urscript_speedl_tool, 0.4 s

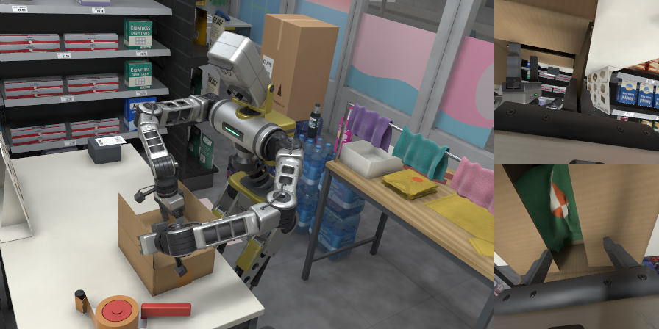R -134 843 1167, 18 98 5, -61 7 79, 89. L -181 779 999, -50 53 68, -81 -2 -58, 3. Base. Camera 956, 5 46 89, 99 -12 0

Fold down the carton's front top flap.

speedl(in_tool([0.000, 0.000, 0.000, 0.00, 0.00, 0.00]), a=5) # right
rq_move(46) # right
speedl(in_tool([-0.004, -0.025, 0.008, -0.19, 0.00, 0.25]), a=5) # left
rq_move(255) # left
set_base([0.000, 0.000, 0.000])
